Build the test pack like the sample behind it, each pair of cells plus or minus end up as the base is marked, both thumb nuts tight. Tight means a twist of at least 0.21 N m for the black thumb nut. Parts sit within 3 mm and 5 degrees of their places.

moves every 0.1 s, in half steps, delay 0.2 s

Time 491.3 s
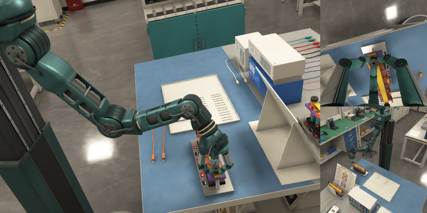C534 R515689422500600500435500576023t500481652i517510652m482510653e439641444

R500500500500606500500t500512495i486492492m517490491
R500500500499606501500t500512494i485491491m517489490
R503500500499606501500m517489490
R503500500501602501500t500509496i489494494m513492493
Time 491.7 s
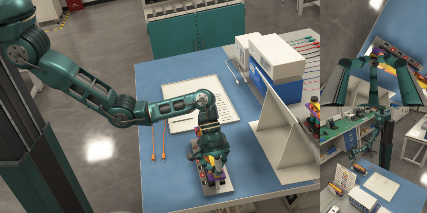C534 R515689422500600500507500600022t500481652i516509652m482510653e450632445

R501500499500586500500t500503499i496498498m504497498
R501500499500562500500t500499500i500500501m499500500
R501500499500514500500t500499500i501500500m499501500
R501500499503466500500t500498500i501501500m498501500
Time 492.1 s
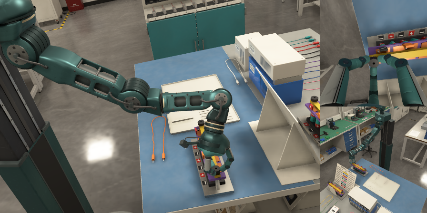C534 R515689422500600499560501580024t500481652i518510652m482510652e460621443

R500500500501426499500t500498500i501501499m498501500
R500500500500404500500t500495500i503502499m496502500
R499500501500396500500i503502499
R500500500500394500500i502501500
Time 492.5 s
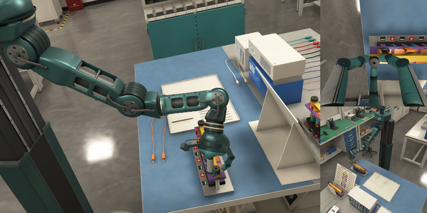C534 R515689422499600500525500597030t500477652i520512652m479512653e454629444

R499502499499394499500
R499500499499394499500t500502500i499499501m503498500
R499500501501394499500t500504500i497498500m505497500
R500500500501398499500t500504500i496498500
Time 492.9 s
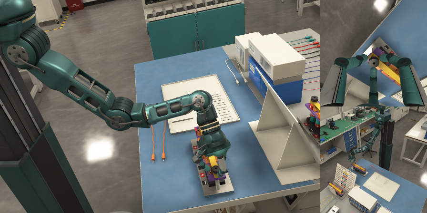C534 R515689422499600500459500591035t500474652i522513652m477513653e444637445

R500500497499414499500t500504500i496498500m505497500
R500500497499438499500t500504500i496498500m505497500
R499502499500488500500t500504500i496498500m501500499
R499502499501536501500t500501500i497498499m505497498
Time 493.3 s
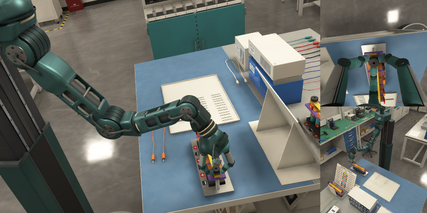C534 R515689422500600499409500542026t500480652i518511653m481511654e435643442

R499502499501572501500t500506497i492495496m512493494
R497502500500594500500t500509496i488493494m515491493
R499502501500604500500t500509496i488493494
R500500500500608500500t500510495i487493493m516491491
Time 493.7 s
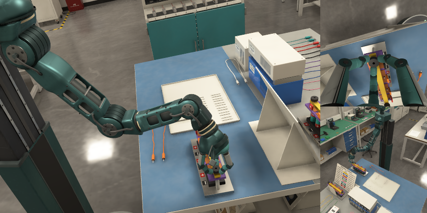C534 R515689422500600500435500576023t500481652i517510652m482510653e439641444

R500500500499608501500t500512494i486492492m517490490
R500500500499606501500i485492492m518489490
R501500499500606500500
R501500499500602500500t500509496i489494494m514492493
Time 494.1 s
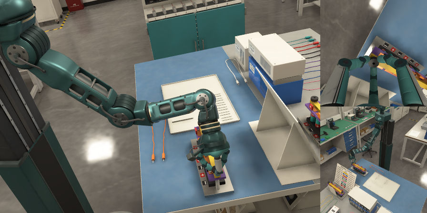C534 R515689422500600500497500600022t500481652i516510652m483510653e447635445

R501500499501586501500t500503499i496498498m505497498
R501500499501562501500t500499500i499500500m499500500
R501500499500514500500t500499500i501500500m499501500
R501500499500466500500t500498500i501500500m498501500
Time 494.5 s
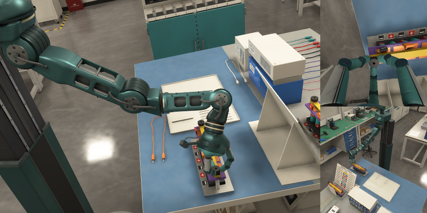C534 R515689422500600500563500577025t500480652i518510652m482510653e462618442

R501500501500426500500t500497500i501501500m498501500
R499500501500404500500t500496500i502501499m497502500
R497500500500396500500i502501499
R499500499499394499500m498501500
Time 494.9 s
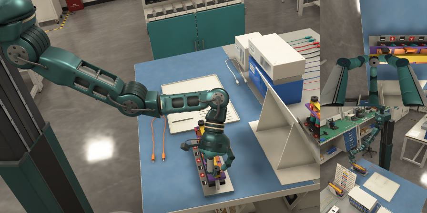C534 R515689422499600500525500597030t500477652i520512652m480512653e454628444

R500500500499394499500t500499500
R500500500500394500500t500502501i499499501m503498500
R499500499500394500500t500504501i497498501m505497500
R499500499501398499500t500505500m505497499
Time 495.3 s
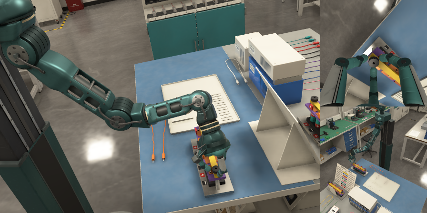C534 R515689422499600500451500587033t500476652i521512652m478513653e442639444

R499500499500414497500t500506500i495497500m505497500
R500500497500434497500t500501500i495497500m501500500
R499502499500464500500i498499500
Rt500506497i494496497m508495496
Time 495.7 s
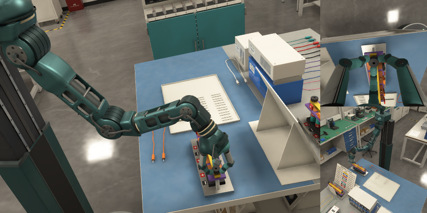C534 R515689422500600499409501541025t500480653i518510653m481511654e435644441

R500502500500498500500t500511495i489494493m515491492
Rt500511495i489494494
Rt500510496
R500498500500504500500
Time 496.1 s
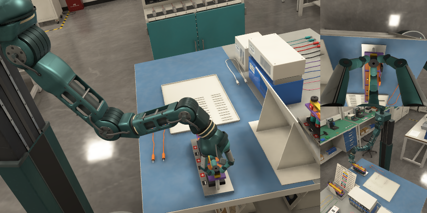C534 R515689422500600499407501536022t500481652i516509652m482510653e434644441

R500500500501524501500
R500500500501548501500
R500500500500574500500
R500500500500594500500
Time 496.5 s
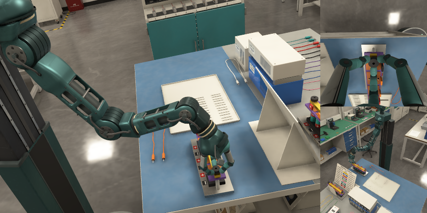C534 R515689422500600500411500546022t500481652i516509652m482510653e435643441

R500500500500604500500i489494494m514491493
R500500500499606501500t500512495i487493493m515490492
R500500500499606501500t500513494i486492492m517489491
R501500501500606500500i485492492m518489490
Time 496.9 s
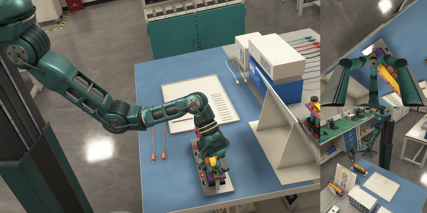C534 R515689422500600500469500595022t500482652i516509652m482510653e444638445

R503500500500606500500m518489490
R501500499501602501500t500510495i488494494m513491493
R501500499501586501500t500503498i496498498m504497498
R501500499500562500500t500499500i501500500m499500500
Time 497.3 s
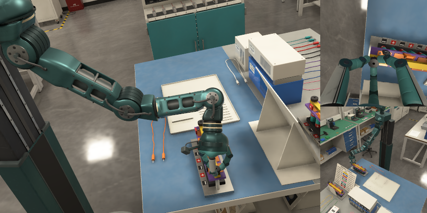C534 R515689422500600500543500590022t500482652i516509652m483510652e457625444

R501500499500514500500t500499500m499501500
R501500499501466499500t500498500i501501500m498501500
R501500501503426500500t500498500i501501500m498501500
R500500500500404500500t500495500i503502499m496502500
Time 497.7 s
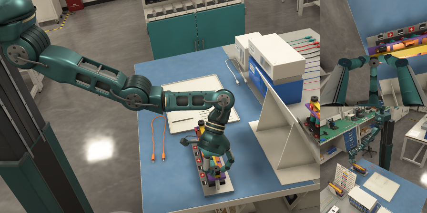C534 R515689422500600500555500583027t500480652i519511653m481511653e460621443

R500500500500396500500i504502499
R499502501500394500500i503502500
R500500500499394499500t500498500i501501501
R499500499500394497500t500503500i499499501m503498500
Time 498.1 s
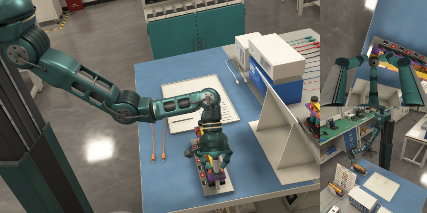C534 R515689422499600500496500600034t500475652i522513652m478513653e450632445

R499500499501394499500t500505500i496498500m505497500
R499500499500398500500i495497500
R499500499499414499500t500505500i495497500m505497500
R500500497499440499500t500505500i496497500m505497500
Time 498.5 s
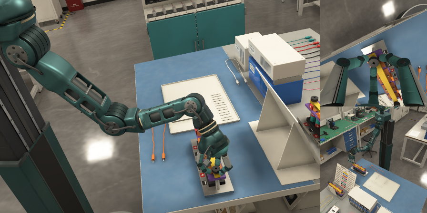C534 R515689422499600500428499569029t500478652i521512652m481511653e439641444

R499502499500488500500t500499500i498499500m501499499
R499502499501534501500t500504498i493496497m508495496
R499502501501572501500t500509495i488493493m515492492
R500502500500594500500t500514494i484491491m518489490
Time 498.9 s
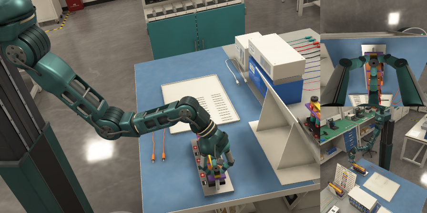C534 R515689422500600500414500551024t500480653i517510653m482511653e436643442

R500502500500604500500
R500500500500606500500i486492492
R501500499499606501500
R501500499499608501500
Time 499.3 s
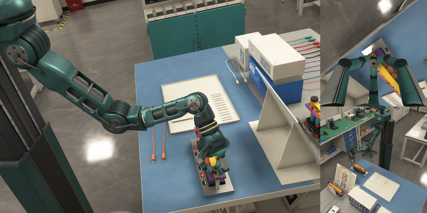C534 R515690422500600501459499591022t500481652i516509652m483510653e441640444

R501500499500606500500
R501500499500602500500t500509496i489494494m513492493
R501500499501586501500t500503498i496498498m504497498
R501500499501562501500t500499500i501500500m499500500
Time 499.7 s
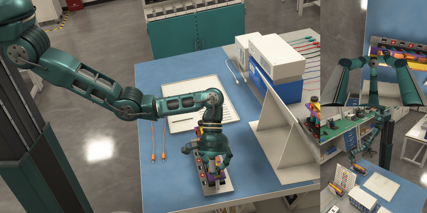C534 R515690422500600500542500591022t500481652i516509652m483510652e457625444

R501500499500514500500t500499500m499501500
R501500499500466500500t500498500i501501500m498501500
R500500500500428500500t500498500i501500500m498501500
R500500500500404500500t500495500i503502500m496502500
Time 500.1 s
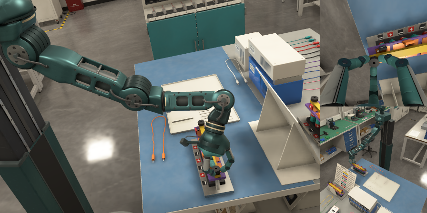C534 R515690422500600500560500580026t500480652i519511652m481511653e462618442

R499500501500396500500i503502499
R499500501500394500500i503501500
R499500499500394500500
R499502499500394500500t500502501i498499501m503498500
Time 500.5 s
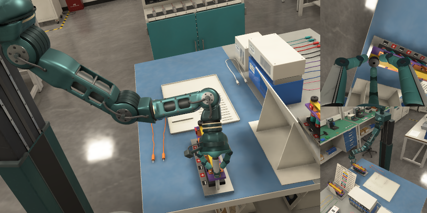C534 R515689422499600500487500599035t500475652i522513652m478513653e447635445

R500500500501394499500t500504500i496498500m505497500
R499500499501398499500t500505500i495497500
R499500499500414497500t500505500i495497500m505497500
R500500497499436499500t500505500i495497500m502499500
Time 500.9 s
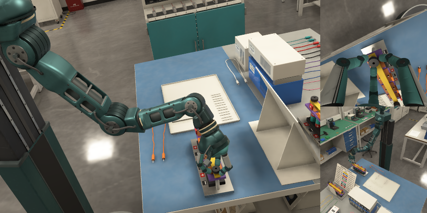C534 R515689422499600500422499562028t500478652i519511653m481511653e437642443

R500500497500464500500t500501500i499499499m502499499
Rt500505497i493496496m509495495
R500502500500498500500t500510495i487492493m516491492
Rt500513494i483490491m519489490
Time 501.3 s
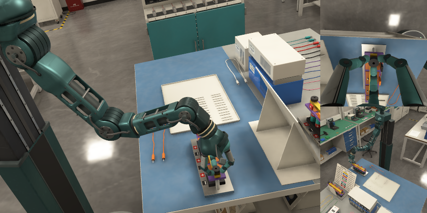C534 R515689422500600500407500536024t500480653i517510653m481511653e435644441

R499500499500504500500
R499500499500524500500i484491491
R500500500500548500500
R500500500501574501500m517490491
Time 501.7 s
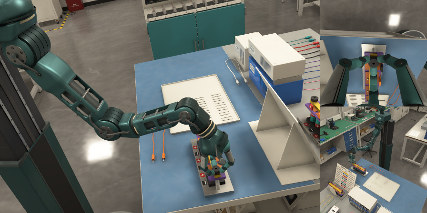C534 R515689422500600500409500542022t500481652i516509652m482510653e435644442

R500500500501594501500
R500500500500604500500
R500500500499606501500
R500500500499606501500
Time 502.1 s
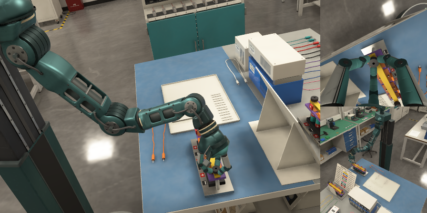C534 R515690422500600501443499582022t500481652i516509652m483510653e439641443

R500500500499606501500
R501500499500606500500
R501500499500602500500t500509496i488494494m513492493
R501500499500586500500t500503499i496498498m505497498
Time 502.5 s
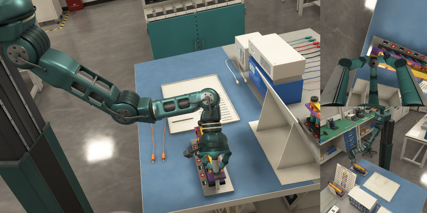C534 R515690422500600500516500599022t500481652i516509652m483510653e450632445

R501500499500562500500t500499500i501500500m499500500
R501500499500514500500t500499500m499501500
R501500499501466501500t500498500i501500500m498501500
R501500501501426501500t500497500i501500500m498501500
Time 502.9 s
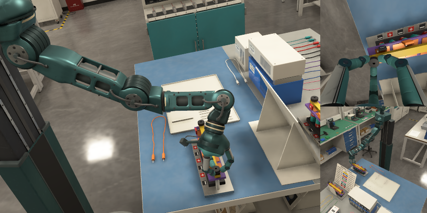C534 R515689422500600500565500576025t500480652i518511653m482511653e462618442

R501500501501404499500t500495500i503502500m496502500
R499502501500396497500i503502499
R497500500499394499500
R499500499500394500500t500499500i501501500
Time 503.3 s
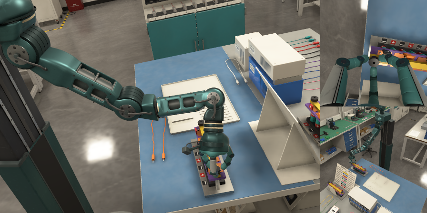C534 R515690422500600501506499600033t500475652i521512652m478513653e450632445

R499500499500394500500t500502500i498499500m503498499
R499500499499394499500t500504500i497498500m505497499
R499500499499398499500t500504500i496498500m505497500
R500500500501414499500t500504500i496498500m504498500
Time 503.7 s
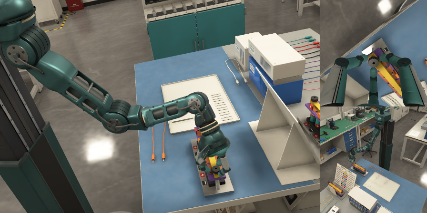C534 R515689422499600500434500576031t500477652i521512652m480512652e439641444

R500500497501440499500t500504500i496498500m499500500
R500502497500488500500t500499500i499499500
R499502499500534500500t500503498i495497498m507496497
R499502501500572500500t500507497i492496496m514492494
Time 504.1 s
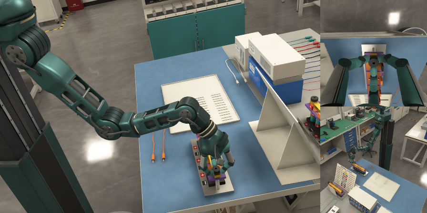C534 R515689422500600500410500543026t500480653i518510652m480512653e435643441

R499500501500594500500t500505498i494497497m510495497
R500500500500606500500t500506497i493496496m510494496
R501500499500608500500t500508497i491495496m511494495
R503500500499606501500t500509496i490494495m513493494
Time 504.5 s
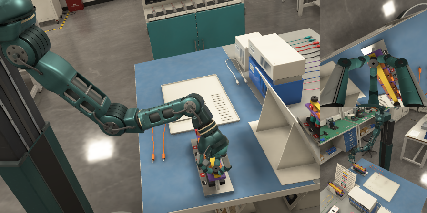C534 R514690422500600500451500587024t500480652i516510652m482510652e441640444

R503500500500606503500t500510496i488493494m514492493
R501500499501606501500t500511496i487492493m516491492
R501500499500602500500t500509496i489493494m512493494
R501500499500586500500t500503499i496498499m504498499
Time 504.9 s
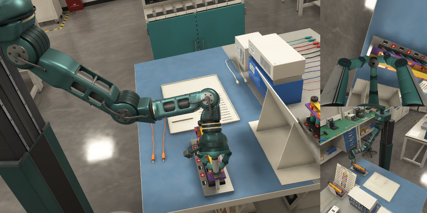C534 R515690422500600500516500599023t500481652i517510652m483510652e450632445

R501498499501562501500t500499500i501500500m499500500
R501498499501514501500t500498500i501501500m499501500
R501500499501466501500t500498500i501501500m498501500
R500502500500426500500t500497500i501500499m498501500
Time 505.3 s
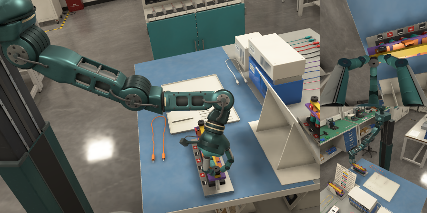C534 R515689422500600500563500578026t500479652i519511652m482511652e462618442

R499500501500406500500i501501499m497502500
R499500501500396500500
R499500501500394500500t500499500i501501500m498501500
R499502499500394500500t500498500i502501501
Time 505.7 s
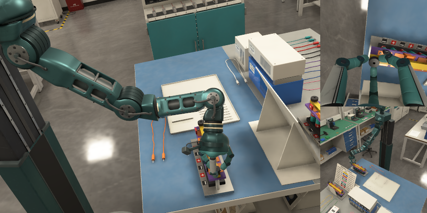C534 R515689422499600500506500600031t500477652i520512651m479512652e451632445

R499502499501394499500t500502500i499500501m503499500
R499500499500394497500t500504501i497498501m504497500
R499500499499398499500i496498500
R500500500499414499500t500505500i495497500m505497500
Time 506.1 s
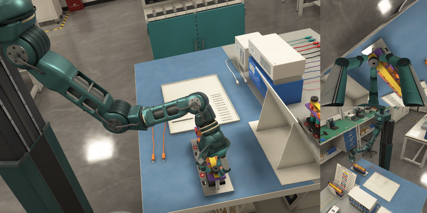C534 R515690422499600500442499581031t500477652i521512652m479512653e441639444

R500500497501436499500t500506500i495497500m501500500
R499500499501464499500t500503499i497498499m504498499
Rt500507496i491495495m510494495
Rt500511494i486492492m517490491
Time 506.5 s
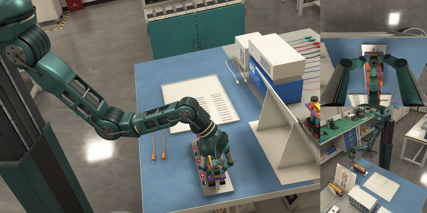C534 R515689422500600500407501537025t500481654i517510653m480511654e435644441

Rt500509496i489494494m514492493
Rt500509496
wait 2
R497498500
hold
Rt500510496i489494494m514492493
Rt500511495i487493493m515491492
Rt500512494i486492492m517490491
